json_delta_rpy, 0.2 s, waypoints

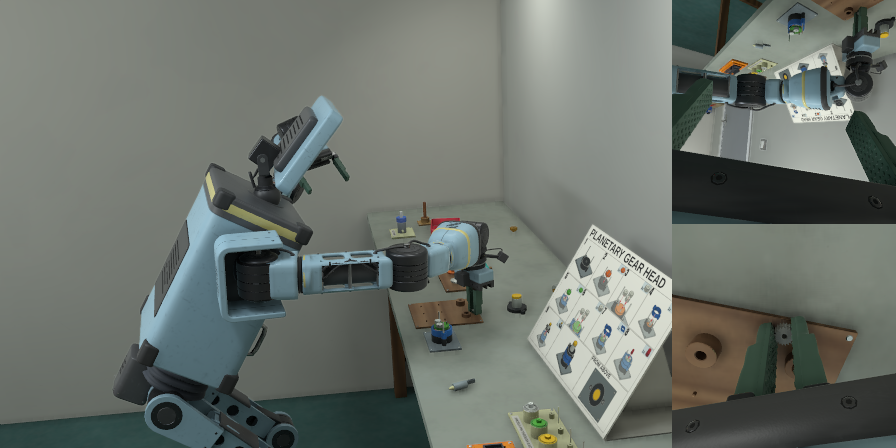R 649 -90 818, 1 1 -100, 25 -97 -1, 14. L 325 152 1154, 29 -73 -62, 95 29 12, 110. Base. Camera -54 -1865 1645, 18 94 -29, 97 -21 -8

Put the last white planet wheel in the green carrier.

{"right": {"position": {"x": -0.3, "y": 0.6, "z": -1.0}, "rotation": {"roll": 0.1, "pitch": 0.0, "yaw": 0.0}, "grip": 0.00}, "left": {"position": {"x": 0.1, "y": 0.1, "z": -0.1}}}
